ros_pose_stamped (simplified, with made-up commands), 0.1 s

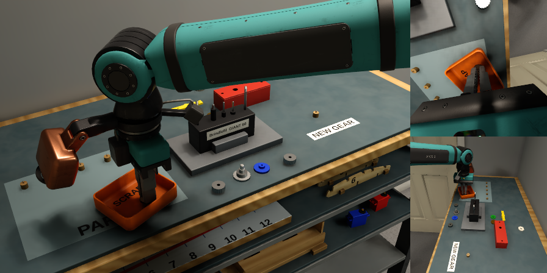R 553 594 33, 0 0 -100, -100 -4 0, 7. Camera 6 755 520, 74 -36 -56, -45 -89 -2
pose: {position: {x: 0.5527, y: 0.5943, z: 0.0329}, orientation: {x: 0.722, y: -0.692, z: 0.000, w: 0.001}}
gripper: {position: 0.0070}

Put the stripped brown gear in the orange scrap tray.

pose: {position: {x: 0.5529, y: 0.5944, z: 0.0297}, orientation: {x: 0.722, y: -0.692, z: 0.000, w: 0.000}}
gripper: {position: 0.0000}
